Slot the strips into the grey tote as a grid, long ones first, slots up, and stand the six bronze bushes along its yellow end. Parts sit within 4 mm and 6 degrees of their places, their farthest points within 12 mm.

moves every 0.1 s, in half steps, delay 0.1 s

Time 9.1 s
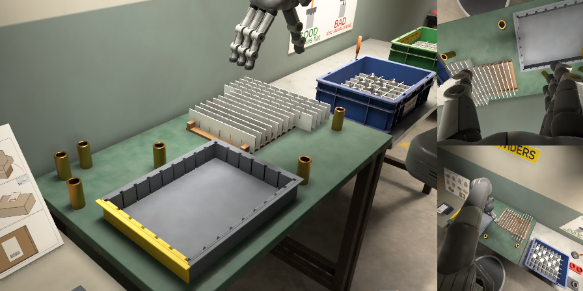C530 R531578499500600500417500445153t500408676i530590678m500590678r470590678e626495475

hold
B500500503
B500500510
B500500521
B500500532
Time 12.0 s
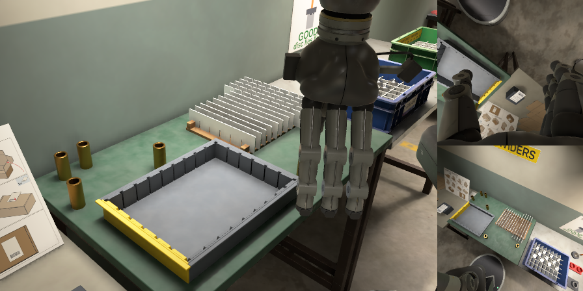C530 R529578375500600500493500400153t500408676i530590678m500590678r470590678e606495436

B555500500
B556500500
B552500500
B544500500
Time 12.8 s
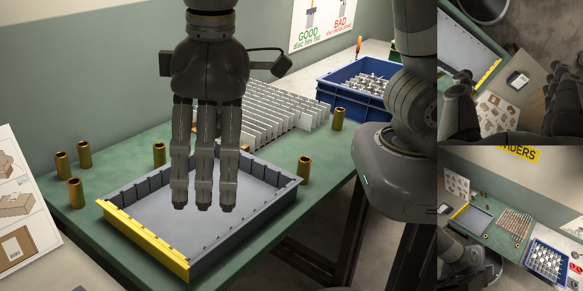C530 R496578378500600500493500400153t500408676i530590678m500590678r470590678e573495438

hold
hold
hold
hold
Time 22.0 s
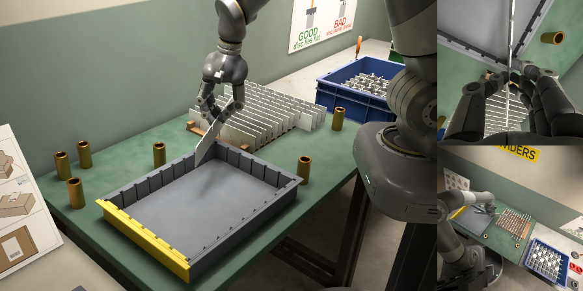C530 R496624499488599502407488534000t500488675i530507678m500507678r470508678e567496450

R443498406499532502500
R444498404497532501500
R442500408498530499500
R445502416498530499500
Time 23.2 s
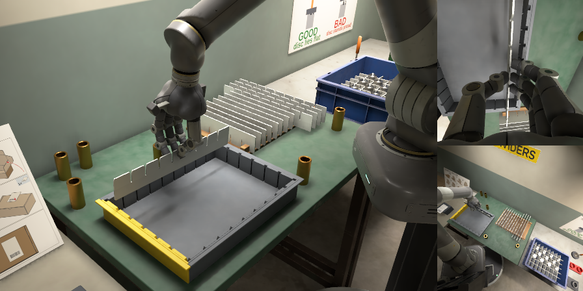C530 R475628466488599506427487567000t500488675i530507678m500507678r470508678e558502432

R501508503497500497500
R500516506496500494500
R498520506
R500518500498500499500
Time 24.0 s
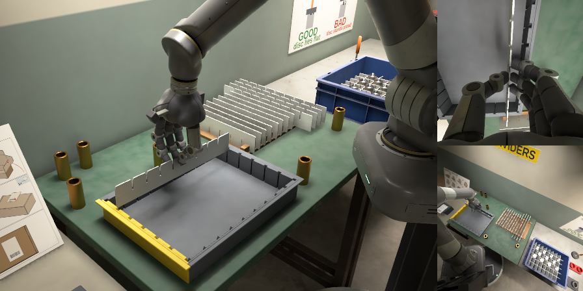C530 R475634467491600504427491567000t500488675i530507678m500507678r470508678e554505433

R505502504503500499500e497504490
R502506501503500497500
R500508500504500495500
R500508500504500495500
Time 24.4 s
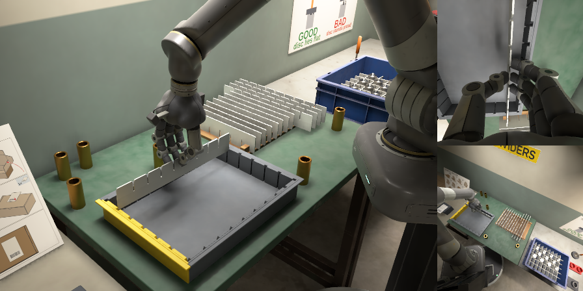C530 R476635467492600505427491567000t500488675i530507678m500507678r470508678e552506431

R500510500
R498512499
R500522500
R502532501
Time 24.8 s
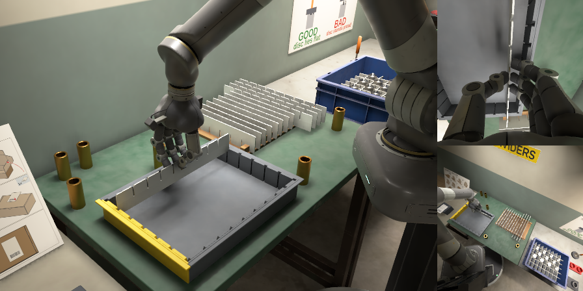C530 R475638467493600506426491567000t500488675i530508678m500507678r470507678e550508430

R501536503
R502536505
R505534504
R504538506
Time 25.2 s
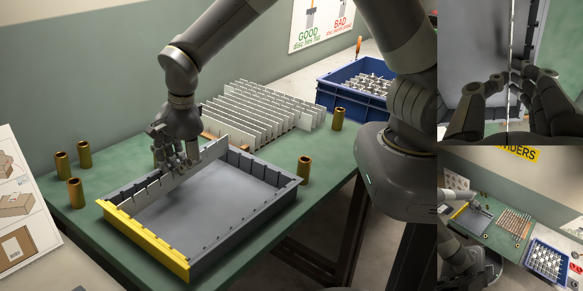C530 R475642466493600507426490567000t500489674i530508678m500508678r470508678e548510430

R502534505
hold
hold
R503520503t500511496i500494498m500494498r500494498
R503514503t500500501i500499500m500499500r500499500
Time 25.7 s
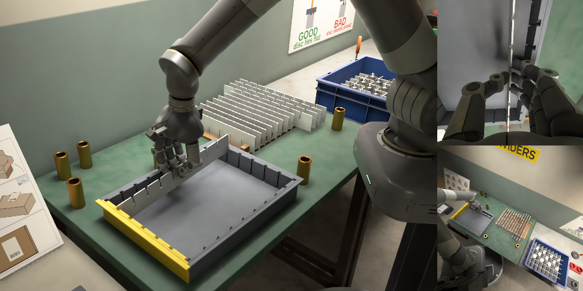C530 R475643467493600506426490567000t500489674i530508678m500508678r470508678e547510430

R500510504t500498500i500501500m500501500r500501500
R500506504t500497500i500502500m500502500r500502500
R501498503t500497499i500504500m500504500r500504500
R502492501t500492500i500511500m500510500r500510500
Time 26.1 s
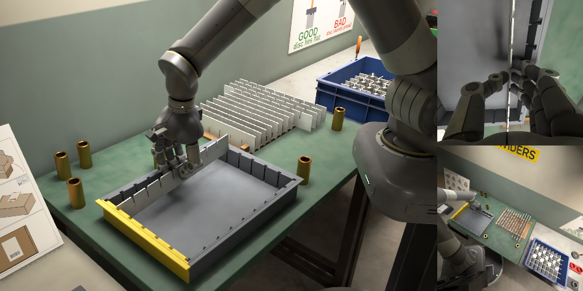C530 R475644467494600506426491567002t500485675i530510678m500510678r470510678e547510430

R500484500t500487500i500512500m500512500r500512500
R498476499t500491501
R500460500t500496501
R501448503
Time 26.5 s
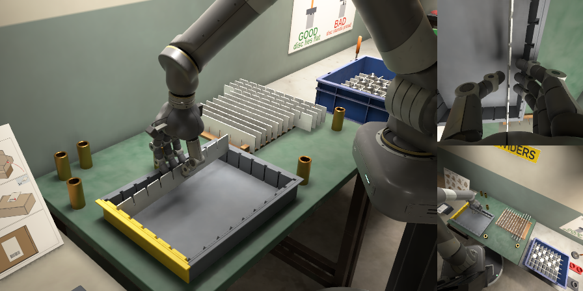C530 R475640467494600506426491567023t500475675i530521678m500521678r470521678e550508430

R513452516
R523464533
R536480551502500501500
R542494562
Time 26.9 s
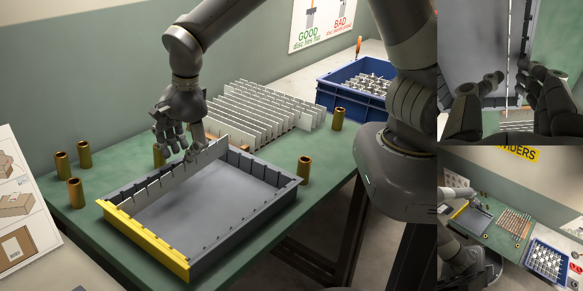C530 R479630472493600507426490567024t500475676i530522678m500522678r470522678e557503434

R545500565501500503500
R543502565
R539500554
R532500545
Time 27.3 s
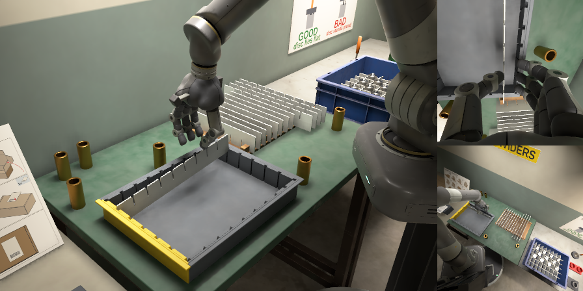C530 R488630486491599507427489567024t500475676i530522678m500522678r470522678e561500440

R520500530
R512500518502500501500
R505500509
hold
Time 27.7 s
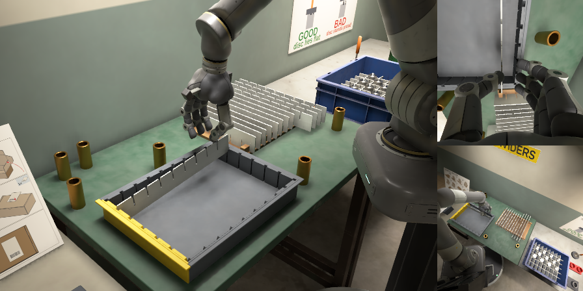C530 R493630492491599508427488567024t500475676i530522678m500522678r470522678e562499442

R500500500
hold
R500502500
R497510501
R495518502e480512492
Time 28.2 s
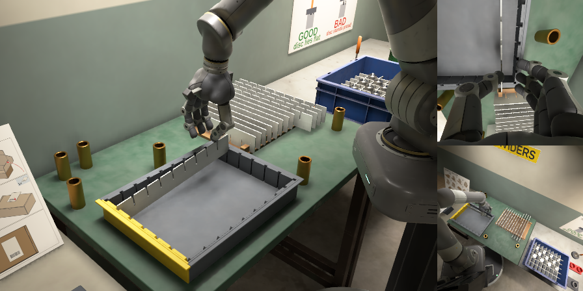C530 R493630492491599508427488567024t500475676i530522678m500522678r470522678e561500442

R495524502e477514493
R497524501
R502524501
R502524501
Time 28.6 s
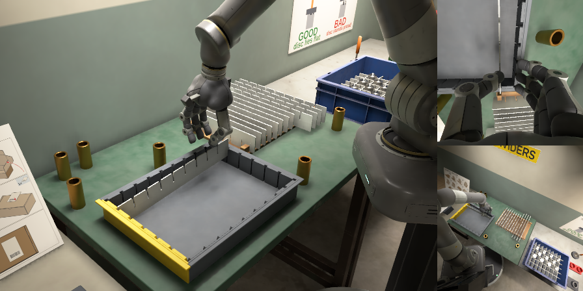C530 R492635493491599508426488567024t500475676i530522678m500522678r470522678e557502442

R500522500500502500500
R500520500
R500516500
R500512500
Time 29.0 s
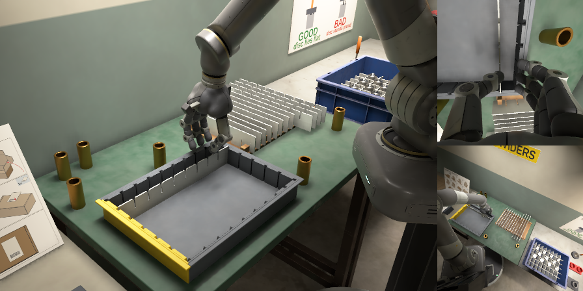C530 R492640492492599508427488567024t500475676i530522678m500522678r470522678e554504442

R500508500
R500504500
Rt500499500
hold
R500502500
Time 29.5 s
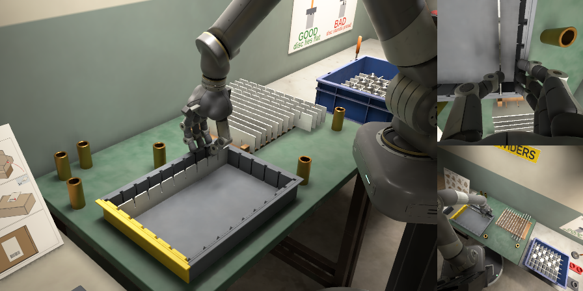C530 R492641492492599508427488567023t500476675i530522678m500522678r470522678e553504442

R500490500
R501476503500498500500t500498501
R509456516500492500500t500499501
R521446534500486500500
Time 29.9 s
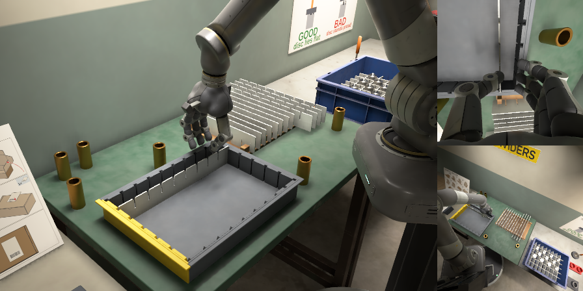C530 R493636494491599508425488565024t500475676i530522678m500522678r470522678e557502443

R535462557500476500500
R548482575500468500500t500501500
R551496583500464500500
R553498584500462500500
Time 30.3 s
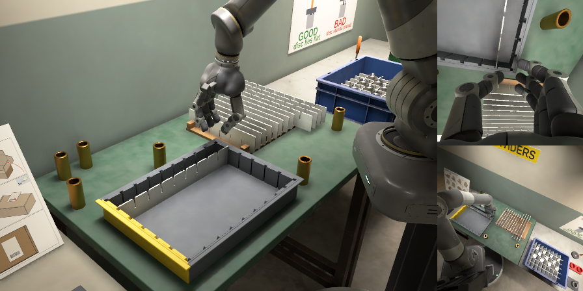C530 R502630509489599506413488547024t500475676i530522678m500522678r470522678e564498452

R554500582500462500500
R553500584500462500500
R553500584500464500500
R553500584502464501500
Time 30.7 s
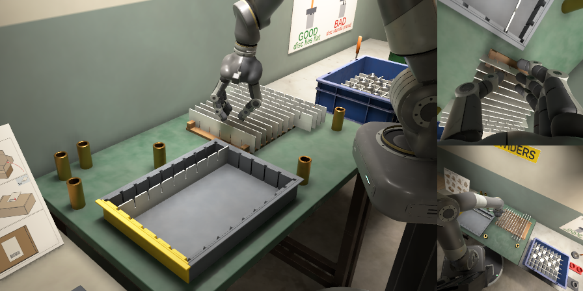C530 R514630527488599502403488520024t500475676i530522678m500522678r470522678e566498464

R553500584502462501500
R553500584500462500500
R552500585500464500500
R552500585500462500500e498518553
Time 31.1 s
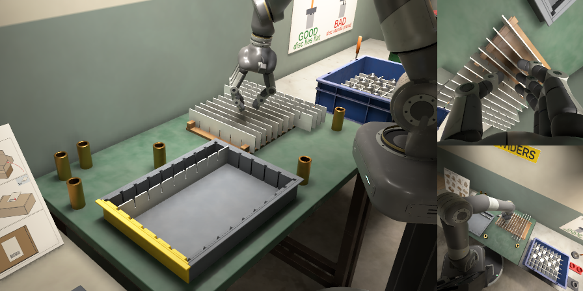C530 R526630546487599499401487492024t500475676i530522678m500522678r470522678e567501476

R553500584500462500500e499520556
R551500583502464501500e504522560
R553500584501464503500e508524561
R553500584500462500500
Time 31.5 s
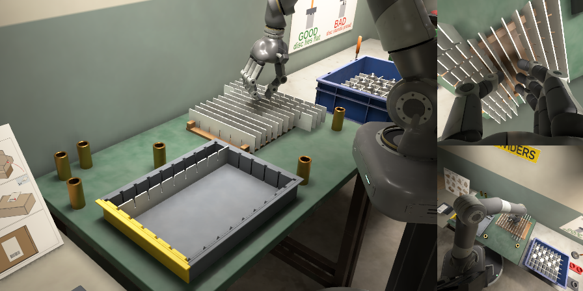C530 R537630564487599495407486465024t500475676i530522678m500522678r470522678e568506489

R553500584500462500500
R551502583500462500500
R552502581502464501500
R549504578502466501500
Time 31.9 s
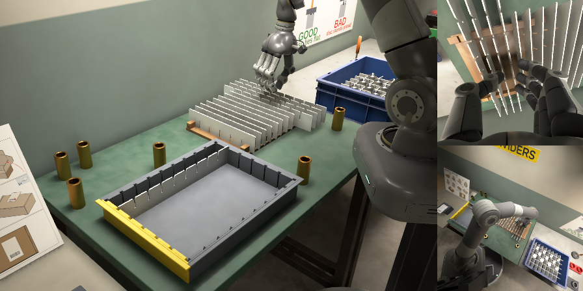C530 R549631582489599491421486440024t500475676i530522678m500522678r470522678e571513503

R541510566502472501500
R531518551500478500500
R519520529500486500500
R508518512
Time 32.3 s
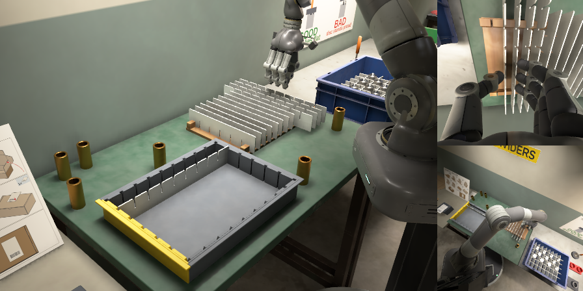C530 R556634593491599489433486427024t500475676i530522678m500522678r470522678e574521513

R501510503
R500504500502500501500
R500500500
hold
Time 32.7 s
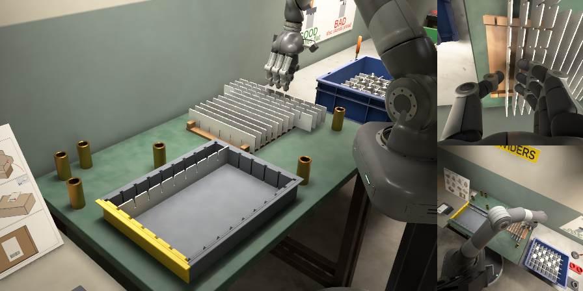C530 R556635594490599490434486427024t500475676i530522678m500522678r470522678e574521514

hold
hold
R496514500t500506500i500494500m500495500r500495500
R491528501
R492534503t500506500m500495500r500495500
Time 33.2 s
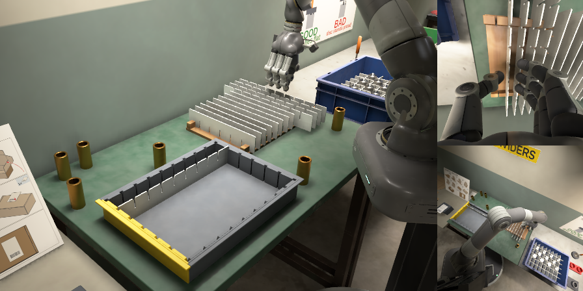C530 R556637594490599490433486427020t500478676i530520678m500520678r470520678e573523515

R497530503t500506500i500494500m500495500r500495500
R501524503t500506500i500494500m500495500r500495500
R501518503t500506500i500494500m500495500r500495500
Rt500506500i500494500m500494500r500495500
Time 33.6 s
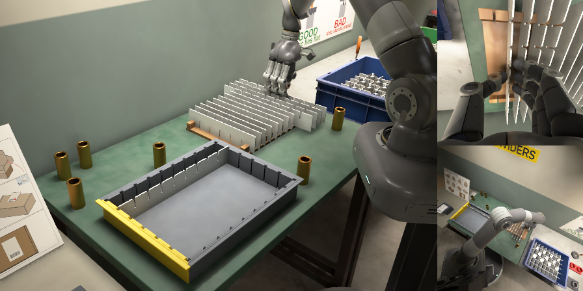C530 R555644595491599490433486427007t500484676i530513678m500514678r470514678e573525517

R499502497t500506500i500494500m500495500r500495500
Rt500501500i500499500m500494500r500495500
Rt500506497i500496498m500498499r500498499
Rt500514493i500492496m500494497r500494497
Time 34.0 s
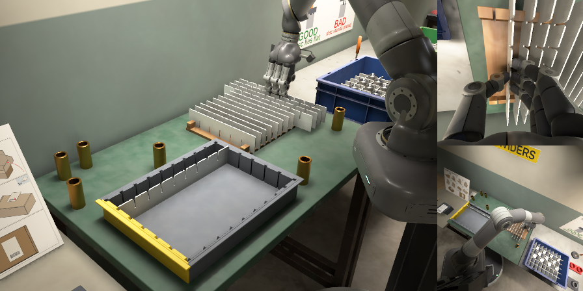C530 R555644595490599490433486427000t500487677i530510679m500510679r470510679e573525517

Rt500523488i500488495m500490495r500490495
Rt500524487i500487494m500489494r500489494
R500496500m500488495r500489495
R500486500i500487494
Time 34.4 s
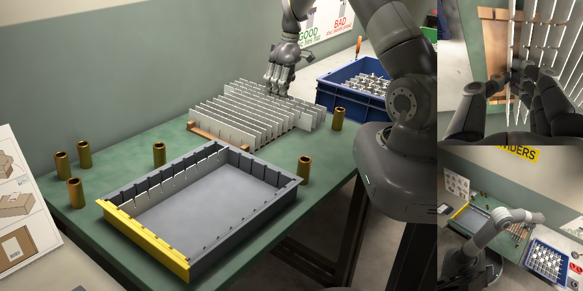C530 R555644595490599490433486427000t500489676i530509678m500509678r470509677e573525517

R500472500
R499448497
R498428495e500474474
R490426481498506499500
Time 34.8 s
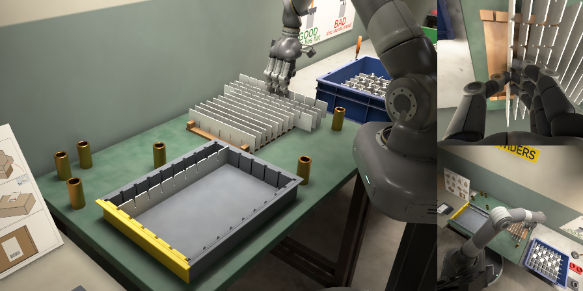C530 R555636594490599490433486427000t500489676i530509678m500509678r470510677e573521513

R479436461498514499500
R465458437501522498500
R456480416501528498500
R450494405499530497500
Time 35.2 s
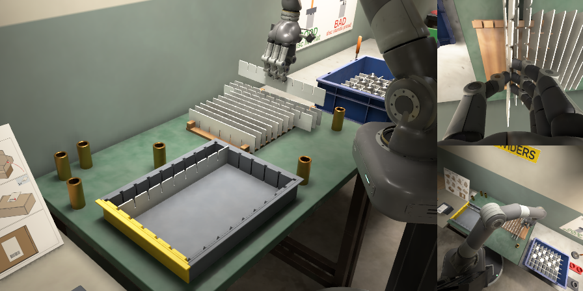C530 R549624584490599492425487436000t500489676i530509678m500509678r470510678e572511500

R452498405498530499500
R452500405498530499500
R452500405499532497500
R450500405499532497500
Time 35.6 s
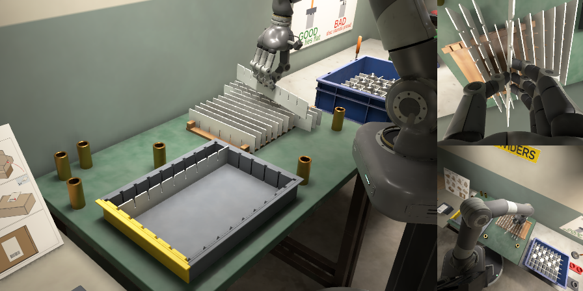C530 R538624563489599494411487455000t500489676i530509678m500509678r470510678e571503485

R450500405498530499500
R452498405498530499500
R452498405498532499500
R450500405498532499500
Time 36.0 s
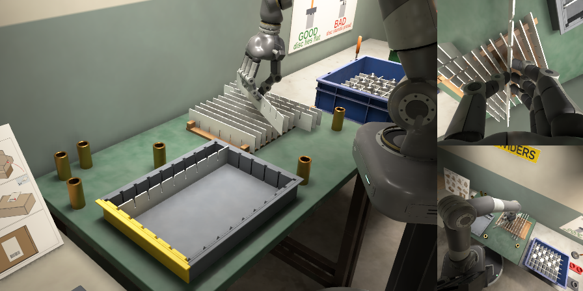C530 R527624542489599496403488478000t500489676i530509678m500509678r470510678e573497472

R450500405498532499500
R452500405498532499500
R452500405498532499500
R450500405498530499500
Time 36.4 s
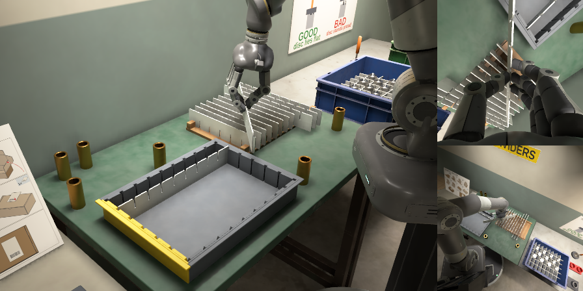C530 R516624521489599499401489502000t500489676i530509678m500509678r470510678e575495462

R450498405498530499500
R451498407498532499500e496496462
R452500405498532499500
R450500405498532499500
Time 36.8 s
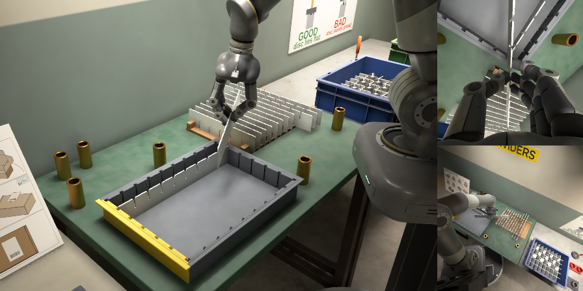C530 R505624500489599501404490526000t500489676i530509678m500509678r470510677e575494453

R450500405497532501500
R450500405497532501500
R452500405498532499500
R453500408498530499500
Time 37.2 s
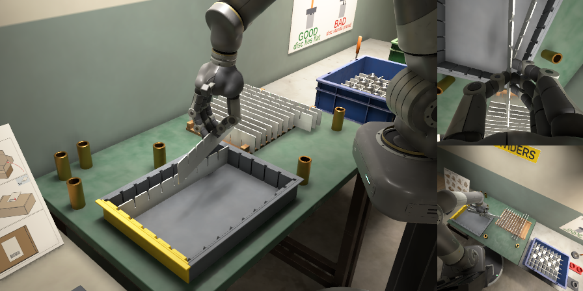C530 R494624479490599502413490548000t500489676i530509678m500509678r470510678e572495446

R454500415497530501500
R462508429497524501500
R472514446498518499500
R484518470498510499500
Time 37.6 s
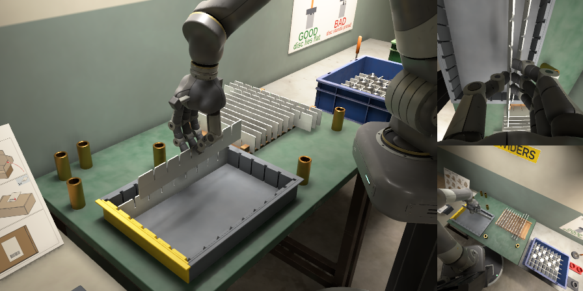C530 R485625462491600503424491565000t500489676i530509678m500509678r470510678e567497440

R494518487499504502500
R499510497
hold
R500500500
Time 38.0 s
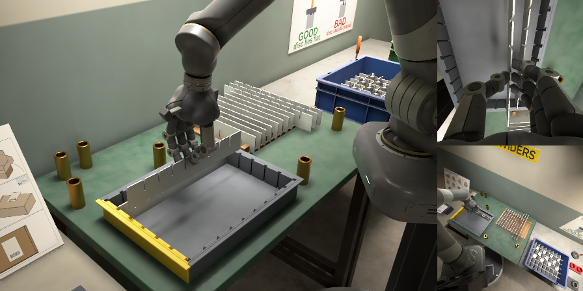C530 R483628459491600503427491567000t500489676i530509678m500509678r470510678e565498439

hold
R502500501500502500500
R502502501501502503500
R500504500505502504500
R500508500
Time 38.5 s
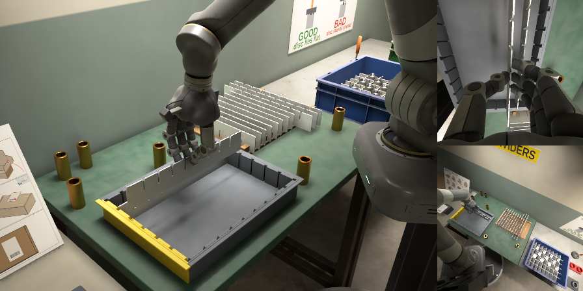C530 R483629459490599504427490568000t500489676i530509678m500509678r470510677e566498438

R500512500502502501500
R499516502
R500518500
R502516501
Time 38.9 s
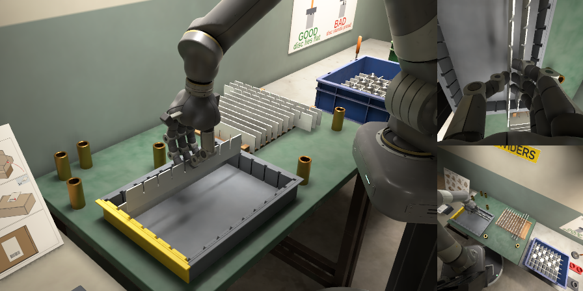C530 R483631459489599506428488569000t500489676i530509678m500509678r470510678e564499437

R502514501
R505508504
R506502507
R505502504503500499500
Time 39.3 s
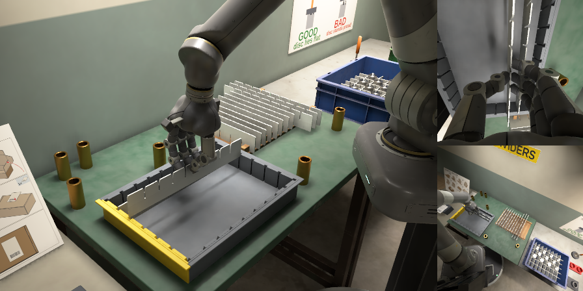C530 R484634460489599506428488569000t500489676i530509678m500509678r470510678e563499438

R502506501
R500508500503500497500
R498508499503500497500
R498510499
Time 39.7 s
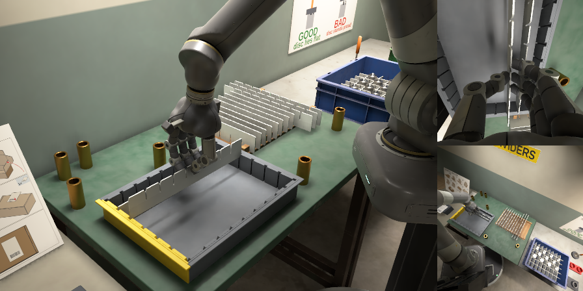C530 R484635459490599508428488568000t500489676i530509678m500509678r470510678e561500436

R499512497501500498500
R498522499
R500532500
R500534500
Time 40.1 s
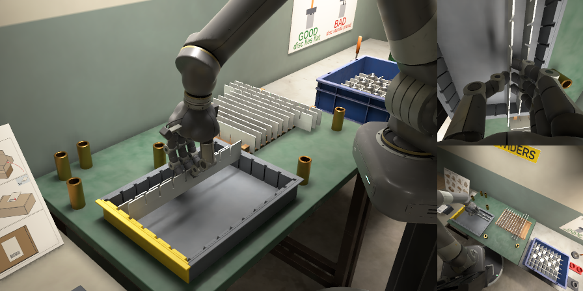C530 R484639459491599508428488568000t500489676i530509678m500509678r470510678e557502435

R500532500
R500526500
R500518500
hold
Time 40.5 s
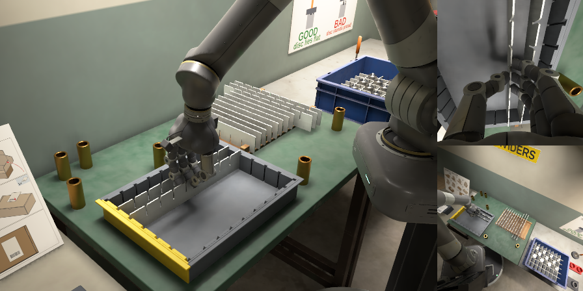C530 R483646459491599508428488568000t500489676i530509678m500509678r470510678e554505435

R502502501m500487494
hold
hold
Rt500511495i500493497m500494497r500494498
R502500501t500501500i500499500m500500501r500499500
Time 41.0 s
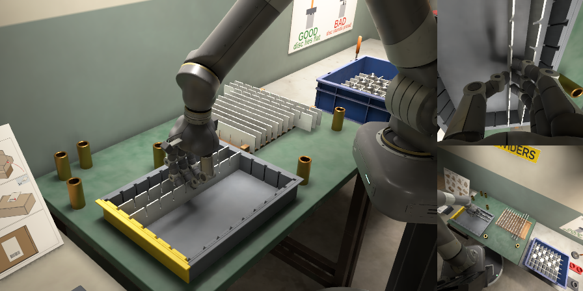C530 R483646459491599508428488568000t500489675i530509678m500509678r470510678e554505435

Rt500499500i500501500m500501500r500501500
R500498500t500498500i500503500m500503500r500503500
R500488500t500497499i500504499m500504499r500504499
R501472503t500492500i500509500m500508500r500508500
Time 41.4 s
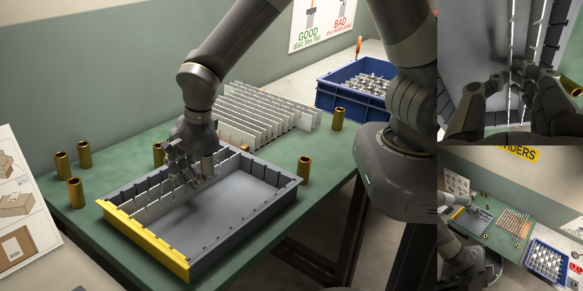C530 R483645459491599508428488568003t500487676i530512678m500512678r470513678e555504435

R503450508500498500500t500488500i500511500m500510500r500510500
R510436517500494500500t500490500
R523444544500484500500t500494500
R536462571500476500500
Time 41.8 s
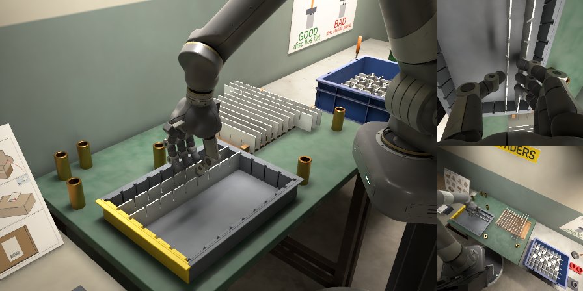C530 R486633464490599508424487564022t500476676i530522678m500521678r470522678e564498439

R544480589500470500500
R546492594500468500500
R549498593500468500500
R549500593501466498500
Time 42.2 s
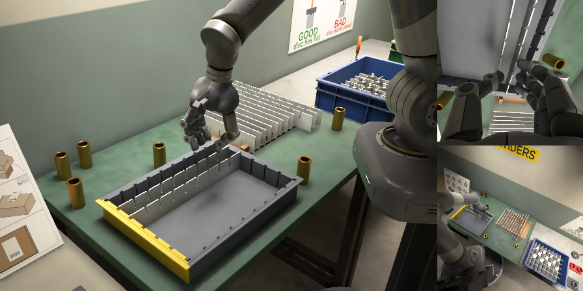C530 R496630484488599505411487544024t500475676i530522678m500522678r470523678e571495449

R548502595501466498500
R546500594502468501500
R549500593502468501500
R551500594500466500500
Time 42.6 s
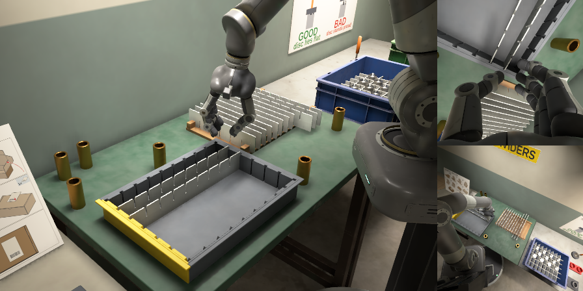C530 R507630504487599503403487520024t500475676i530522678m500522678r470523678e573495458

R548500595500466500500
R546500594502468501500
R549500593503468499500
R548500595501466498500
